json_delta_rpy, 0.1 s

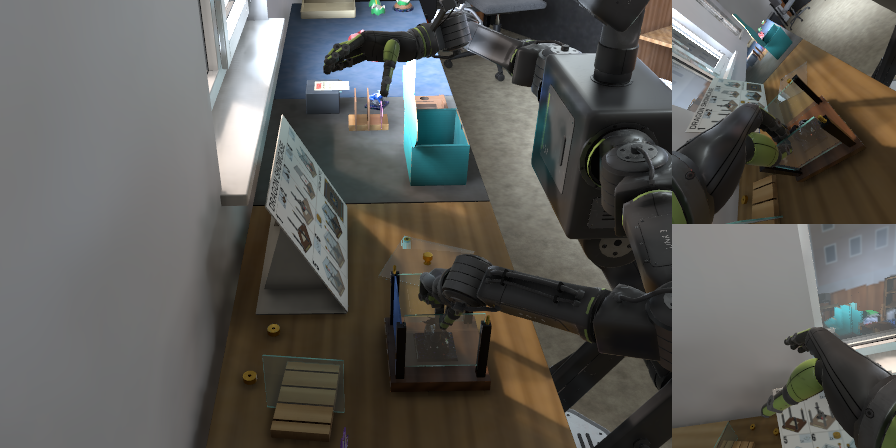R 455 -91 1277, 50 72 -48, 86 -36 35, 96, tips 15 -12 123, 21 106 124, 4 106 125, -13 107 122, -28 104 102. L 313 223 957, 13 -12 -98, 1 99 -12, 0, tips 14 -42 124, 22 -53 125, 6 -53 125, -10 -43 56, -22 -42 51. Camera 480 1144 1754, 1 -84 -54, -100 0 -2

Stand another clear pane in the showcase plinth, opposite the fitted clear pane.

{"left": {"position": {"x": 0.4, "y": 0.3, "z": -4.8}}}
